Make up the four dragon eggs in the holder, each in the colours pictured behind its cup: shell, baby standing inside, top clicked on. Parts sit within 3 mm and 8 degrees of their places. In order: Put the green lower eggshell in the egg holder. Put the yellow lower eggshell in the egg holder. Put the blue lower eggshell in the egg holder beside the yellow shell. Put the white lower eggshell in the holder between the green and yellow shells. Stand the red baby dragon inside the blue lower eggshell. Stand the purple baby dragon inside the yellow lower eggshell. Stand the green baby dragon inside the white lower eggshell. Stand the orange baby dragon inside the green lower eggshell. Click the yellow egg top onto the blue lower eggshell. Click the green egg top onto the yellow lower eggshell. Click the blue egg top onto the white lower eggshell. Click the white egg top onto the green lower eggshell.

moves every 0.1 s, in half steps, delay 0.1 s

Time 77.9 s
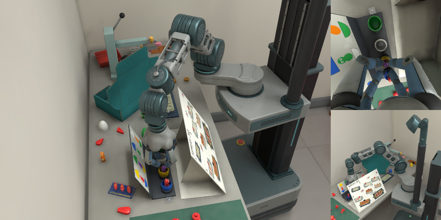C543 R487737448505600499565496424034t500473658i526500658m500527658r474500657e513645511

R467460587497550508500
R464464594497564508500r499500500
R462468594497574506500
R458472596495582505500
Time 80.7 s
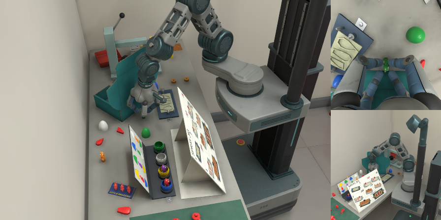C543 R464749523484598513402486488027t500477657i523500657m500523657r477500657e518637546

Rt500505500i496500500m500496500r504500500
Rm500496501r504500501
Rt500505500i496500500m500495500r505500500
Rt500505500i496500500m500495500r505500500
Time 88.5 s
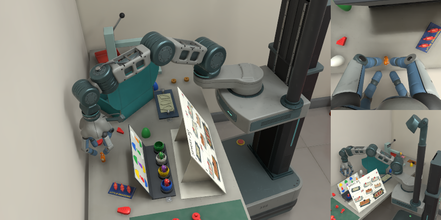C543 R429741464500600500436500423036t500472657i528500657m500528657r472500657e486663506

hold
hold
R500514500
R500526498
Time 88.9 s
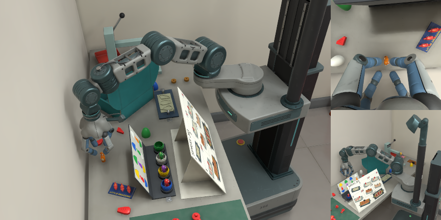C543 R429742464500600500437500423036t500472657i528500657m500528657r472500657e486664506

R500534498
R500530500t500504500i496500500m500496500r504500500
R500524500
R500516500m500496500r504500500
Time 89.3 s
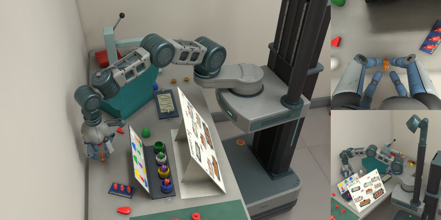C543 R429748463500600500437500423031t500475657i525500657m500525657r474500657e485666506

R500508500t500503499i497500499m500496498r504500499
Rt500501500i501500500m500499500r499500500
Rt500503499i496500499m500495499r504500499
Rt500503501i497500501m500497501r503500501
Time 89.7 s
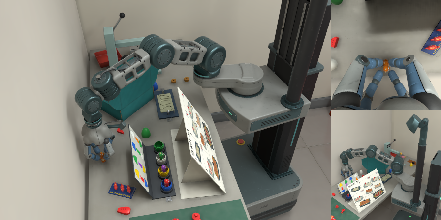C543 R429749463500600500437500423026t500478657i524500657m500522657r476500657e485666506

Rt500504501m500496501
Rt500504501i497500501m500497501r503500501
Rt500505500i496500500m500495500r505500500
Rt500506500i495500500m500494500r505500500
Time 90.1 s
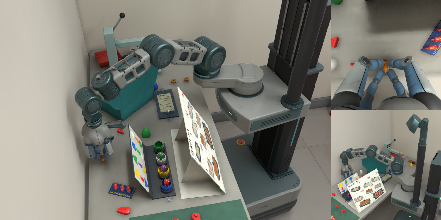C543 R429749463500600500437500423016t500483658i519500657m500518658r481500658e485666506

Rt500506500i495500500m500494500r505500500
Rt500501499i495500500m500500499r505500500
Ri499500500m500500499r503500500
Rt500506497i495500497m500492496r505500497
Rt500510496i491500495m500487494r509500495
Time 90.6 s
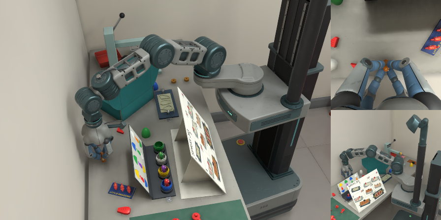C543 R429749463500600500437500423014t500484658i516500658m500517658r485500658e485666506

Rt500511496i487500493m500484493r512500493
hold
hold
R500476500
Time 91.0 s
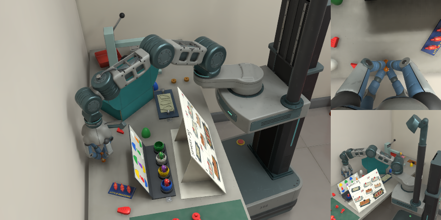C543 R429749463500600500437500423010t500486658i516500657m500515658r486500657e485666506

R502450502500498498500
R510434515500484500500
R520434533500466500500
R532432550500454500500
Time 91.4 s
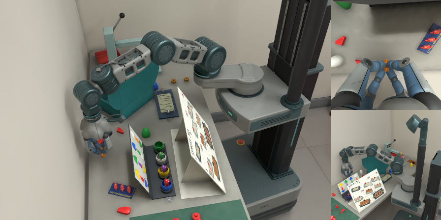C543 R430739465500600500443500418010t500486658i516500657m500515658r486500657e488659509

R541430557500446500500
R553432561500440498500
R561438562502434498500
R568452557502428498500e558456567
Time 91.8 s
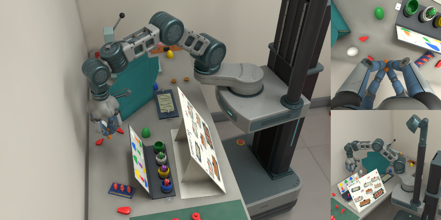C543 R440725477500600500480500402010t500486658i516500657m500515658r486500657e498646523

R575466547500426498500
R581482530500426498500
R585498512500426498500
R592514491502428498500
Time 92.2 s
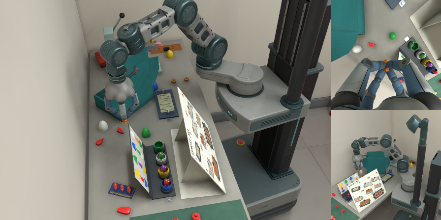C543 R456719486499600500533500406010t500486658i516500657m500515658r486500657e510639534

R593526479502430500500
R591534465500436500500
R584536456500442498500
R564532455500450498500
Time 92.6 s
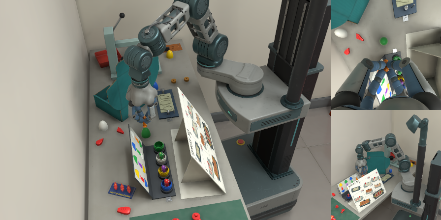C543 R475725481499600500573501432010t500486658i516500657m500515658r486500657e518636534

R545524461500458500500
R523512479500474500500
hold
hold
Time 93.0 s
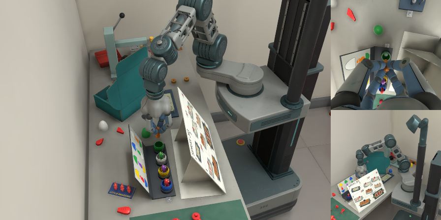C543 R483729474499600501588501453010t500486658i516500657m500515658r486500657e519637530

hold
R500500500
Ri487500493m501486493
R500512500498504498500
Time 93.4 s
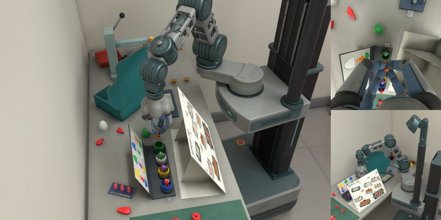C543 R483729474500600500588501453010t500486658i516500657m500515658r486500657e519637531

R498532500498510496500m501486493
R496550502501512494500m501486493
R498560502500508496500m501486493
R498558500498506498500m501486493
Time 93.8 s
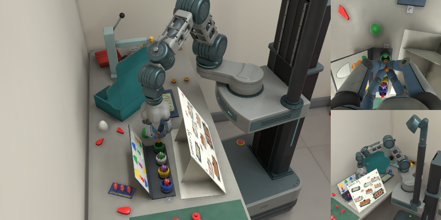C543 R482738474503600500585498447010t500486658i515500657m500515658r486500657e516639528

R500548500m501486493
R500534500m502486493
R500522500m502486493
R500512500m502486493e500512502
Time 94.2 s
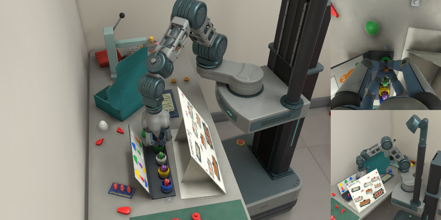C543 R482746474503600500584497446010t500486658i515500657m500515658r486500657e514642525

R500508500m502486493e500512502
Rm502486493e500502500
Rm502486493
Rm502486493
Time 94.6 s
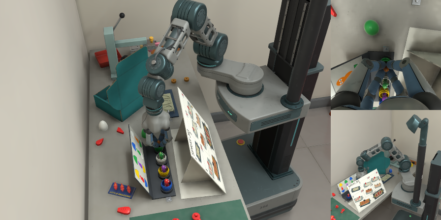C543 R482747474503600499584497446010t500486658i515500657m500515658r486500657e514643525

Rm502486493
Rm502486493
Rt500507497i490500495m501490495r508500496
Rt500502499i497500499m500496499r503500499
R500500500t500499500i501500500m500501500r499500500
R500498500t500497500i503500500m500503500r497500500
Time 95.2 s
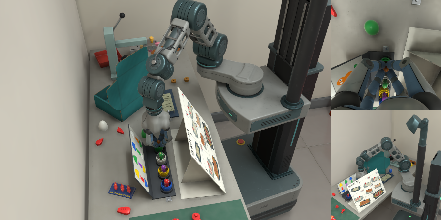C543 R482747474503600499584497446011t500486658i516500658m500516659r485500657e514643525

R500492500t500495500i505500500m500505500r495500500
R500472502t500494500i505500500m500504499r494500500
R498448504500502502500t500494500i505500500m500504499r495500500
R493432521502508502500t500485499i515500500m500514499r485500500
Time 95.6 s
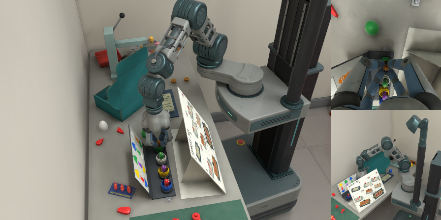C543 R482743474503600499584497446021t500480658i521500658m500521658r480500657e515641528

R487424541502514502500t500485500i514500500m500515500r485500500
R483422571502518502500t500488500r487500500
R487422591502522502500t500495500m500506500
R495428606502524502500
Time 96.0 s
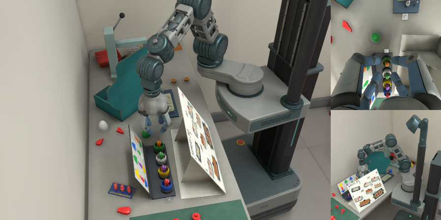C543 R480727485501600500578499437050t500465658i535500658m500535658r466500657e521634541

R502438613500524502500
R514450621500524500500
R523460624502526498500
R532468621502530498500
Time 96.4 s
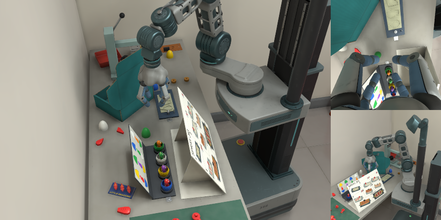C543 R481715509499600499565500424052t500464658i536500658m500536658r464500657e534629560

R538476619502530498500
R544484622502530500500
R548490623502532500500
R548494623500534498500
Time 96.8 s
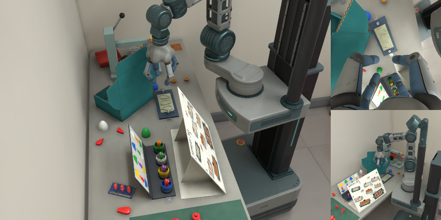C543 R489710535499600500547500412052t500464658i536500658m500536658r464500657e551628575

R548498621500534498500
R546504620502534498500e581500532
R546508622502532498500e574498521
R544514622502532498500
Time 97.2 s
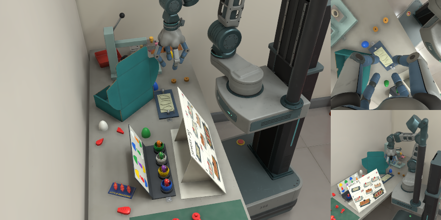C543 R499710560500600500524500403052t500464658i536500658m500536658r464500657e569629582

R538520621500534500500
R530526622502534500500
R525530624502532500500
R515536623502530500500
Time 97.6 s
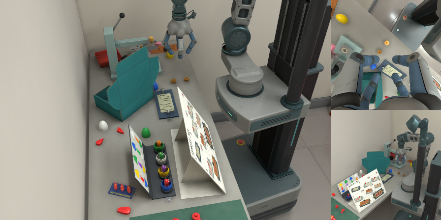C543 R507715586500600500500500400052t500464658i536500658m500536658r464500657e576629581

R505544622502530500500
R494552620502528500500
R482556615502528500500
R470562611502526500500
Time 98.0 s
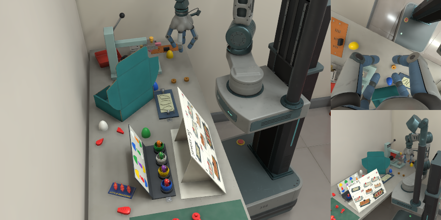C543 R508724611500600499479499402052t500464658i536500658m500536658r464500657e565629586

R461566606502524500500
R450566599504522500500
R445562588504522500500
R448550566504520500500
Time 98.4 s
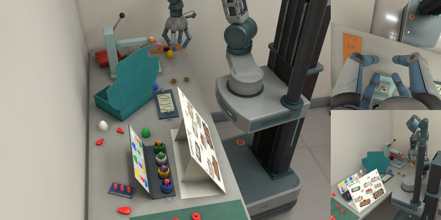C543 R500738633501600499462499407052t500464658i536500658m500536658r464500657e547635599

R456536545502516502500
R471518521502510502500
hold
hold
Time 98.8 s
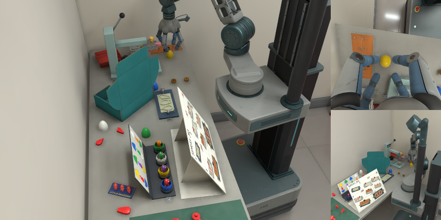C543 R493744641500600499453500412052t500464658i536500658m500536658r464500657e540639604

hold
hold
R498528498
R496552498
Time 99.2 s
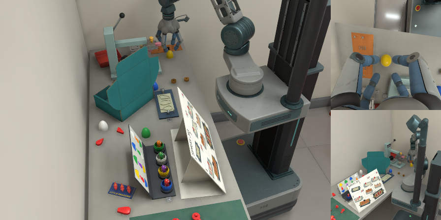C543 R493744641500600500453500412052t500464658i536500658m500536658r464500657e540639605

R498556500
R500542500t500501500i499500500m500499500r501500500
R500528500t500504499i494500498m500493498r506500498
R498518498t500503500i497500500m500497500r503500500
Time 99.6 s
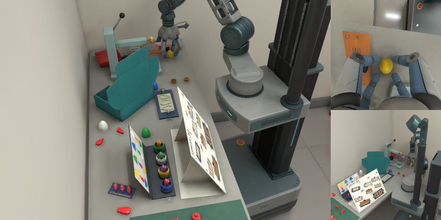C543 R493755641500600500453500412051t500465658i535500658m500535658r464500657e536643608

R500508500t500505499i493500498m500493498r507500498
Rt500499500i501500500m500501500r499500500
R500500500t500499501i501500501r499500501
Rt500504500i498500501m500497501r502500501
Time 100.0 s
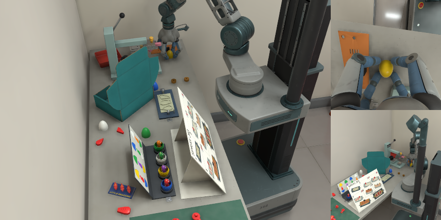C543 R493757641500600500453500412045t500467657i532500657m500531657r468500657e535643608

Rt500504500m500497501r503500501
Rt500506500i495500500r504500500
Rt500505500i495500500m500495500r505500500
Rt500505500i495500500m500495500r505500500
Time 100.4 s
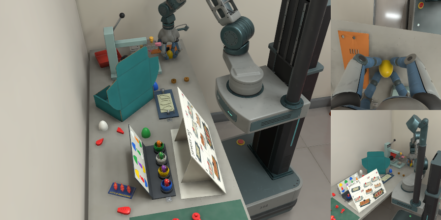C543 R493757641500600500453500412036t500473658i528500658m500528658r472500657e535643608

Rt500501500i499500500m500495500r505500500
Rt500503499i496500499m500496499r502500499
Rt500507497i489500495m500490495r509500496
Rt500512495i482500492m500484492r515500493
Rt500509496i486500494m500487494r512500495
hold
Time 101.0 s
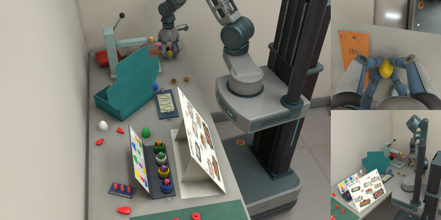C543 R493757641500600500453500412031t500475657i526500657m500526657r474500657e535643608

hold
R500472500e517492494
R502444498500498500500
R515426490500494500500
R529424477500490500500t500509496i486500494m500487494r513500494
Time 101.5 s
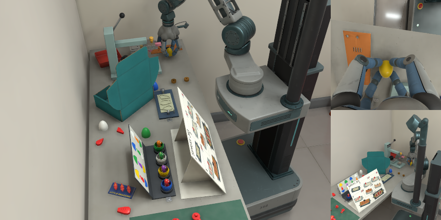C543 R493749641500600500454500411031t500475657i526500657m500526657r474500657e540639605

R543414457500488500500t500510496i484500493m500485493r514500494
R552404438500486500500t500511495i482500492m500483492r516500493
R548404419498482498500t500512495m500482492r517500492
R539410408498482498500
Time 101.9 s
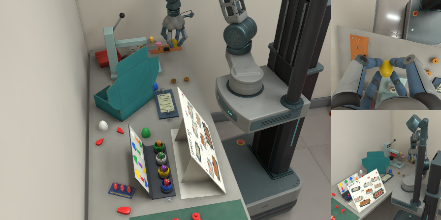C543 R502730631499600501462501407031t500475657i526500657m500526657r475500657e557630592

R525418396498480498500
R514424387498478498500
R500434381498478498500
R489444376498478498500
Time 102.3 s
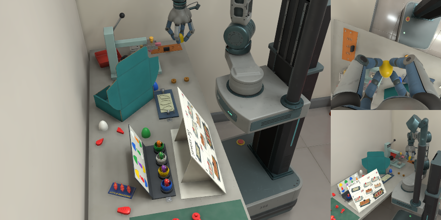C543 R507714609499600501476501403031t500475657i526500657m500525657r475500657e573628580

R479454373498476498500e518504500
R473460370498474500500
R469466369496474500500
R465470369496474498500
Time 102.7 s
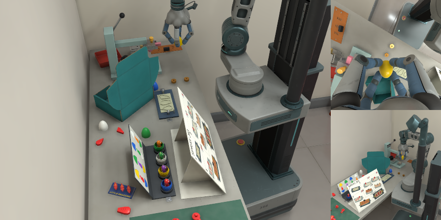C543 R503704583499600501493501400031t500475657i526500657m500525657r475500657e574629581

R464478367498472498500
R464482367498472500500
R464486365498472500500
R466490367498472500500
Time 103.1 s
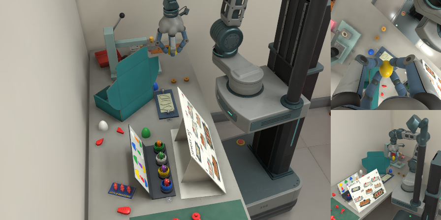C543 R496699555500600501512501401031t500475657i526500657m500525657r475500657e561629580

R468496365498472500500
R470500365498472500500
R472504366498472500500
R474508366498472500500
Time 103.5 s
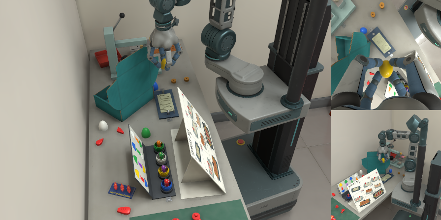C543 R489698527500600501532501405031t500475657i526500657m500525657r475500657e544628569

R478514366498474502500
R482520367498474502500
R488524368498474502500
R492530368500474500500
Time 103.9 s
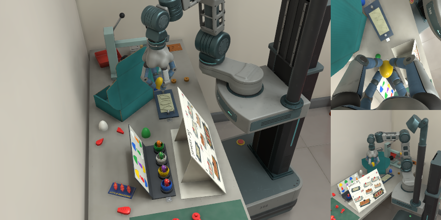C543 R485702499500600500550500413031t500475657i526500657m500525657r475500657e530629551

R498534369500476500500e451524401
R500538369498478502500t500511495i481500491e458528400
R503542371498478502500e466532401
R507546372498478502500
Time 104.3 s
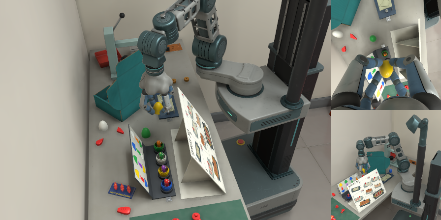C543 R484709472500600501564501423031t500475657i526500657m500525657r475500657e520635529

R511552374498480500500
R515554377498482500500
R516560383498482502500
R517562391498484502500
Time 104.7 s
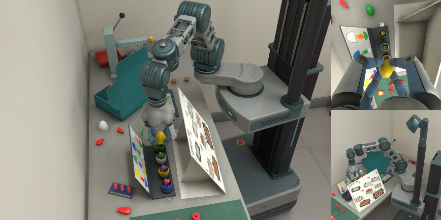C543 R487720445501600501575500434031t500476657i525500657m500525657r475500657e516643507

R516556417498486502500
R513544445498486502500
R507524475
Rt500509496i484499493m501485493r514499494
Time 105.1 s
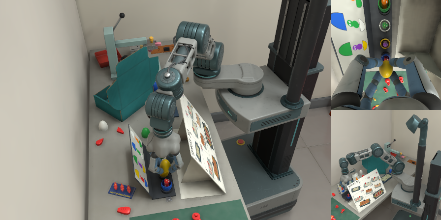C543 R490730430500600501581501442031t500476657i525500657m500525657r475500657e515649495

Rt500507497i487499494m501488494r511499495
R500500502m501488494
Rm501488494
R500512502m501487495r511499495
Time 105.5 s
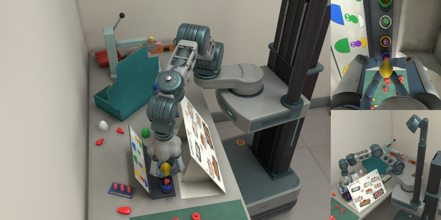C543 R490731429499600500581500442032t500475657i525500657m500526657r475500657e515649495

R498530502
R498546500m501487495
R498554500
R500552502e495524493
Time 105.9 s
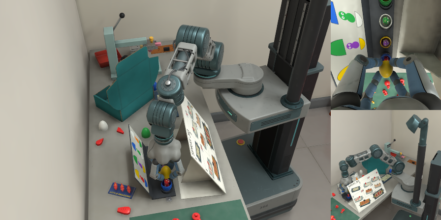C543 R490738429500600500581500442032t500475657i525500657m500526657r475500657e515652494

R500546502
R500534500
R500524498m501487494r511499495
R500516500m501487494r511499495
